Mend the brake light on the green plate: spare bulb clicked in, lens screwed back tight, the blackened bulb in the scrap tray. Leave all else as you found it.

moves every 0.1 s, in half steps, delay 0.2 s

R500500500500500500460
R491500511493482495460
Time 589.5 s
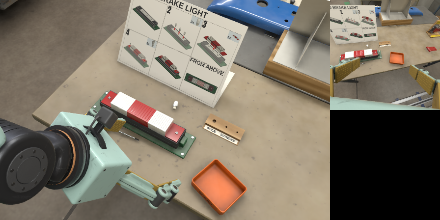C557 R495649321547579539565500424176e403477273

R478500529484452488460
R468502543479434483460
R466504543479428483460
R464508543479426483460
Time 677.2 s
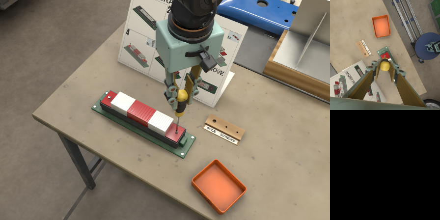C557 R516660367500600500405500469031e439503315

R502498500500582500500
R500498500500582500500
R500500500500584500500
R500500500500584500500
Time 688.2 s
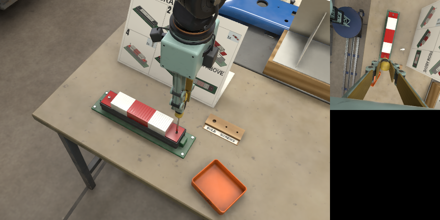C557 R517662367500600500539500592031e440504316

R500502502500416500500
R500502502500416500500
R498502502500416500500
R498502500502416500500
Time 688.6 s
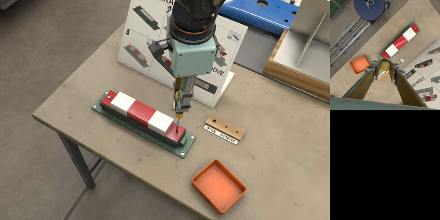C557 R517662367500600500478500598031e440504316

R500502500502418500500
R500502502500418500500
R500502502500416500500
R498502500500416500500
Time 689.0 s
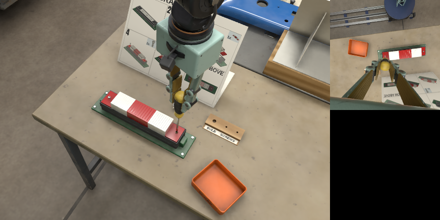C557 R516662367500600500425500567031e440504316

R498502500502416500500
R498502500500416500500
R500502500500416500500
R500502500500418500500
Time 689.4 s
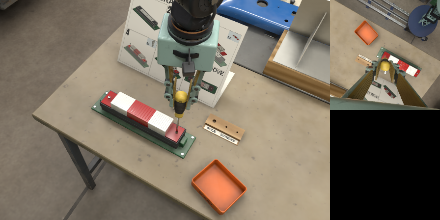C557 R516662367500600500400500509031e440504316

R500502498500418500500
R498502500500418500500
R498502500500416500500
R500502500500416500500
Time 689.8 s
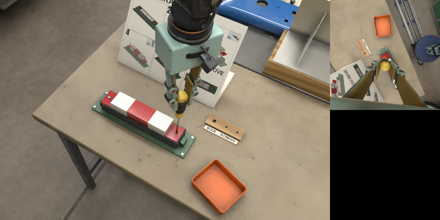C557 R516662367500600500413500450031e440504316

R500502498500418500500
R500502498500420500500
R500502498500420500500
R500502498500420500500
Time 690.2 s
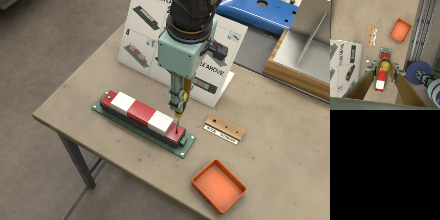C557 R516662367500600500459500409031e439503316

R500502498500420500500
R500502500500426500500
R500502500500456500500
hold
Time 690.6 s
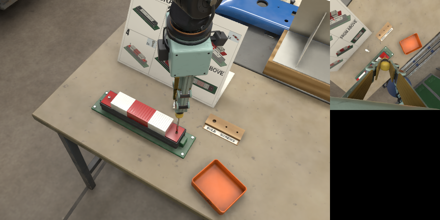C557 R516662367500600500517500401031e439503316

hold
R500502500500500502500
hold
hold
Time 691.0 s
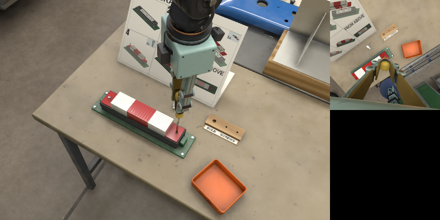C557 R516662367500600500529500404031e439503315

R498474500500502500500
R494450501498504498500
R478448503493512493500
R462472505486522488500
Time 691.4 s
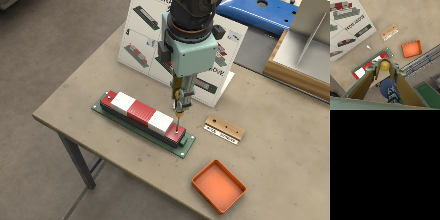C557 R516659367500600500529500404031e439502315

R447496507483528482500
R441506508483530480500
R437516509485528478500
R439520508487528478500
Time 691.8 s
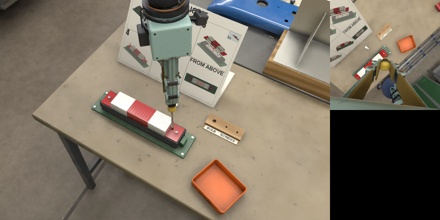C557 R507654368510599492512490401031e429497316

R439520508491526477500
R438522506495526478500
R438526506499524478500
R439528508501522478500
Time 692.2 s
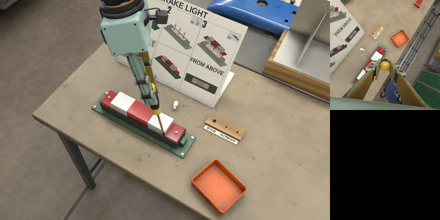C557 R494658370524595481490483402031e418495323

R439530508503520479500
R439534508505520481500
R438538506510520483500
R441542508510518483500
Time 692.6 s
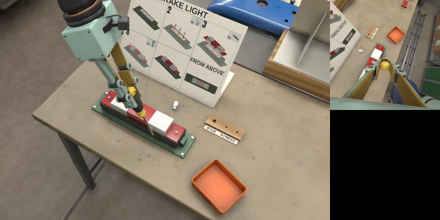C557 R481664371537590478472488405031e409495330

R450546507508514487500
R462550505507510493500
R480552501
R488550502502502502510
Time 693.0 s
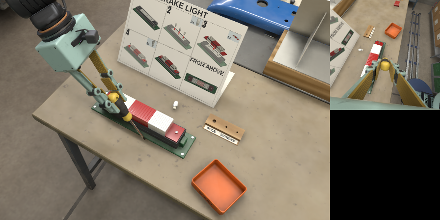C557 R470674373546586479461498408031e403497339

R481542509
R466534515
R454534520
R453542523
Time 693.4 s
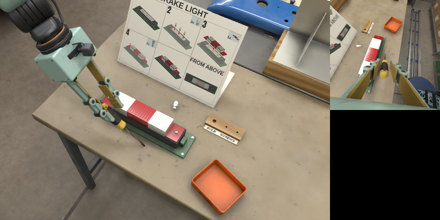C557 R465684374546586479459500409041e404503347

R454548520500500500490
R456552518
R462556517
R466558515
